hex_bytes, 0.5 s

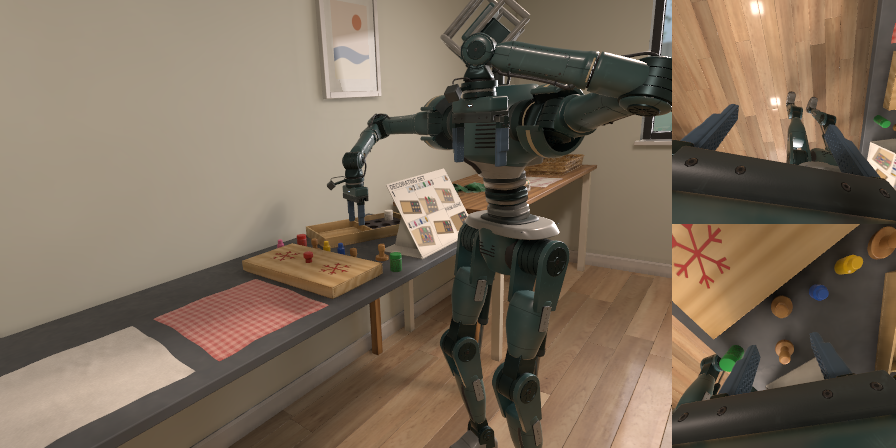R 45 374 1506, -1 100 0, -41 -1 91, 65. L 287 114 908, 0 100 0, -42 0 91, 110. Base. Camera 1336, -2 25 97, 100 8 0

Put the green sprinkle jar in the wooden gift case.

5942FF8518097E97FD69D800800800800800800000800800800
